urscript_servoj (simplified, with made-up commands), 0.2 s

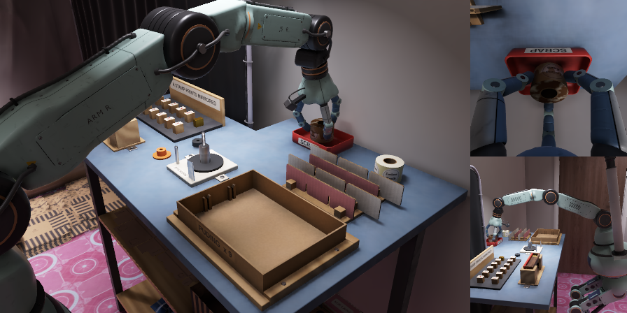R joints -7 51 40 -3 62 -53, 717 82 51, 26 1 -97, 48 87 14, 53, tips 0 -34 146, 31 17 146, -30 17 146. Torso joints 167. Base. Camera -21 -557 481, 52 71 -47, 80 -60 -3
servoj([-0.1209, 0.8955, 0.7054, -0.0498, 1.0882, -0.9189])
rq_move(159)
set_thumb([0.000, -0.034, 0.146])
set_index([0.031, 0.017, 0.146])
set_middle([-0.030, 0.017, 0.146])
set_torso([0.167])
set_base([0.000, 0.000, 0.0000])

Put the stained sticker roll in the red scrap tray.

servoj([-0.1192, 0.8961, 0.7186, -0.0491, 1.0742, -0.9201])
rq_move(186)
set_thumb([0.000, -0.022, 0.143])
set_index([0.015, 0.008, 0.141])
set_middle([-0.015, 0.009, 0.141])
